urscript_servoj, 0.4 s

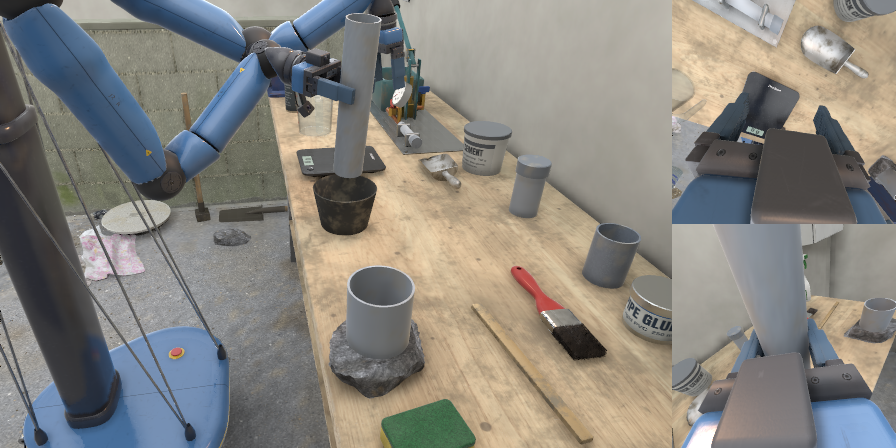R joints -35 17 113 -78 -86 53, 574 -136 284, 71 -69 -12, -70 -71 -6, 60. L joints -4 55 68 0 -115 20, 717 170 222, 15 -1 -99, 27 -96 5, 94. Torso joints 672. Camera 377 -1004 521, 15 85 -51, 98 -17 1
servoj([-0.6096, 0.2924, 1.9642, -1.3556, -1.5066, 0.9270]) # right
rq_move(91) # right
servoj([-0.0702, 0.9658, 1.1847, 0.0034, -2.0009, 0.3501]) # left
rq_move(0) # left
set_torso([0.672])

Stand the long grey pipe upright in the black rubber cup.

servoj([-0.6392, 0.1886, 2.0086, -1.4505, -1.4079, 0.9302]) # right
rq_move(118) # right
servoj([-0.0698, 0.9655, 1.1844, 0.0035, -2.0001, 0.3497]) # left
